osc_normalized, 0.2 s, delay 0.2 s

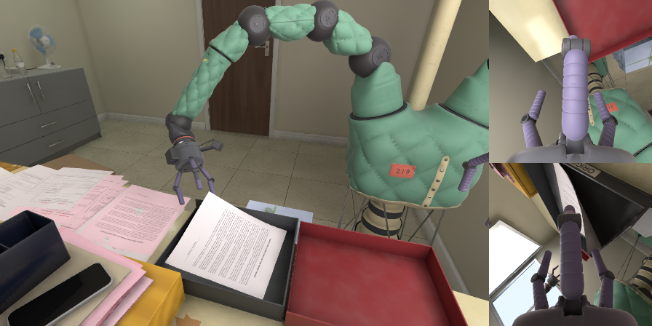R 443 -581 103, 65 53 -55, -42 -35 -84, 87. L 495 -5 228, 0 0 -100, 0 -100 0, 102. Camera 931 -309 498, -84 -25 -48, -29 96 0

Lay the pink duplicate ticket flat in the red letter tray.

[-0.108, -0.058, 0.000, 0.019, -0.035, -0.208, -0.58, 0.000, 0.000, 0.000, 0.000, 0.000, 0.000, -1.00]
